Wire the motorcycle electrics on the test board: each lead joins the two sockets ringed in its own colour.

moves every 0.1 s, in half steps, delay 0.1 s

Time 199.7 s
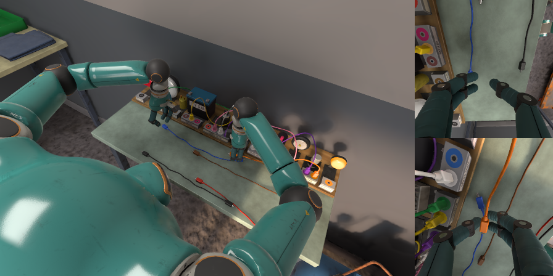C550 R535666371503600503492503400007t500488644i512512646m488513646e561622302 L462656400491599506442500419019t500519646i512482647m488482647e393605390

R554446441518474487500t500510497i500492497m500491497 L525498486e521488504
R568466435520472486500t500511495i500491496m500490496 L524502487e521490504
R578482437520474483500t500510496i500492497 L525500486
R583492441520474480500t500508497i500494498m500492497 L525502486
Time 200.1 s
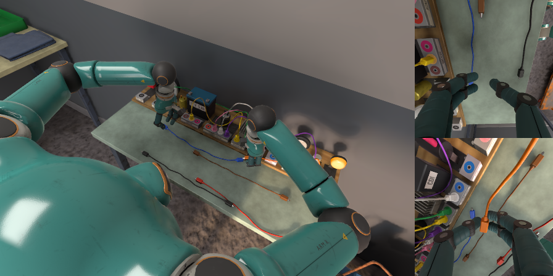C550 R548656358512598519512517402007t500488644i512511646m488513646e576613286 L467656397491599506441500419019t500519646i512482647m488482647e398603391

R584494442520474480500e539480382 L524500487
R584496442518474479500e529478378 L524500487
R584498442518474476500 L524500487
R585496444518476476500 L525500486
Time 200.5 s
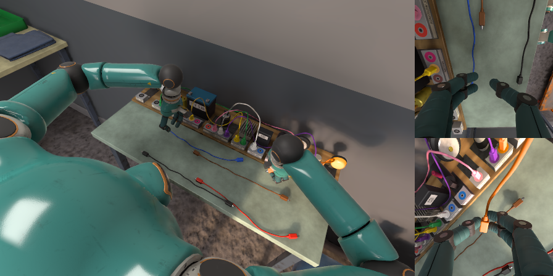C550 R566655346521591536534527410007t500488644i512512646m488513646e585609261 L473656394491599506442500419019t500519646i512482647m488482647e403603391

R585496444517478474500 L524502487
R585496444517478474500 L524502487
R585498444517478474500 L524500487
R586498446517478471500 L525500486e524492501
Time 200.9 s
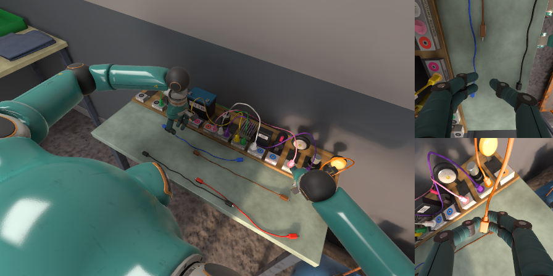C550 R585654334530581551554529421007t500488644i512512646m488513646e586597236 L478657391491599506441500419019t500519646i512482647m488482647e409604391

R580498458515480470500 L525500486e524484501
R575502472514480469500 L525502486e524486501
R559506488514480469500 L524500487
R543510505512482470500 L522502486
